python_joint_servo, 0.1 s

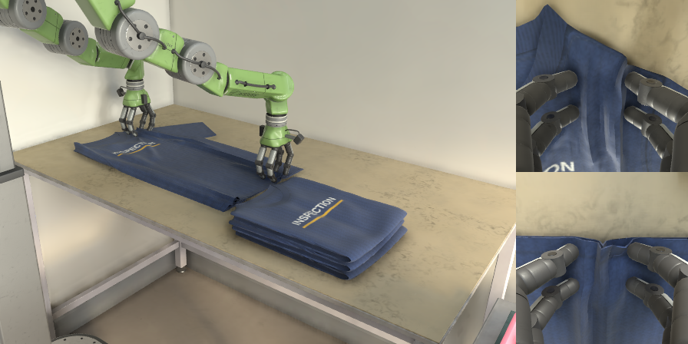R joints 11 30 21 25 153 90 -38, 598 -298 16, 0 0 -100, -100 -1 0, 43, tips 19 -28 147, 18 31 146, -18 31 146, -18 -31 146. L joints 10 38 7 31 153 90 -38, 610 295 16, 1 0 -100, 100 -1 1, 42, tips 18 27 146, 18 -30 146, -18 -30 146, -18 31 146. Torso joints 815. Base. Camera -578 -1099 631, 74 54 -40, 60 -80 2
right.servo_j([0.193, 0.529, 0.362, 0.432, 2.678, 1.572, -0.663])
right.gripper.move(0.043)
right.move_thumb(0.019, -0.028, 0.147)
right.move_index(0.018, 0.031, 0.146)
right.move_middle(-0.018, 0.031, 0.146)
right.move_ring(-0.018, -0.031, 0.146)
left.servo_j([0.183, 0.665, 0.129, 0.535, 2.678, 1.576, -0.655])
left.gripper.move(0.042)
left.move_thumb(0.018, 0.027, 0.146)
left.move_index(0.018, -0.030, 0.146)
left.move_middle(-0.018, -0.030, 0.146)
left.move_ring(-0.018, 0.031, 0.146)
torso.move(0.815)
base.move(0.000, 0.000, 0.000)

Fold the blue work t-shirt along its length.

right.servo_j([0.193, 0.511, 0.371, 0.439, 2.675, 1.575, -0.664])
right.gripper.move(0.035)
right.move_thumb(0.019, -0.023, 0.147)
right.move_index(0.018, 0.027, 0.146)
right.move_middle(-0.018, 0.026, 0.146)
right.move_ring(-0.018, -0.026, 0.146)
left.servo_j([0.185, 0.648, 0.135, 0.545, 2.676, 1.578, -0.657])
left.gripper.move(0.034)
left.move_thumb(0.018, 0.023, 0.146)
left.move_index(0.018, -0.026, 0.146)
left.move_middle(-0.018, -0.026, 0.146)
left.move_ring(-0.018, 0.027, 0.146)
